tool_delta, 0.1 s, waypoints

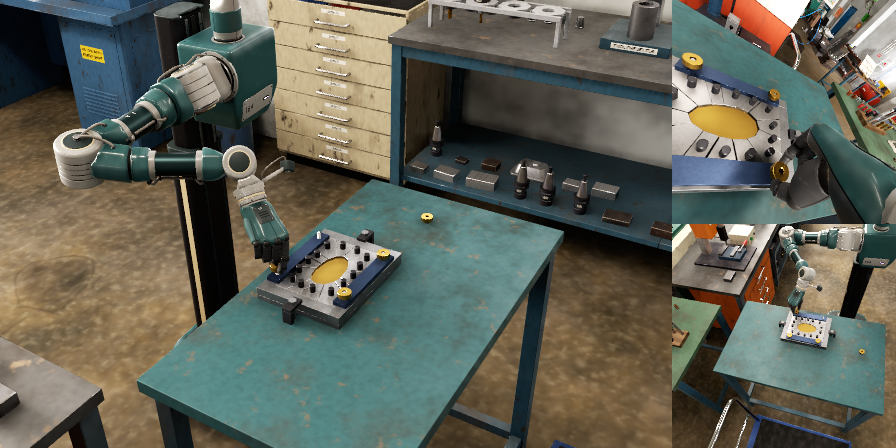R -150 929 1318, -1 100 0, 53 0 -85, 10, tips 15 30 124, 15 66 125, 6 45 62, -10 42 56, -22 42 51. Base. Camera 993, -1 53 85, 100 3 0

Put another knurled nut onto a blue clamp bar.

R500500503500500501490t501515496i502486496m500500500r500499500l500500500 B500500500
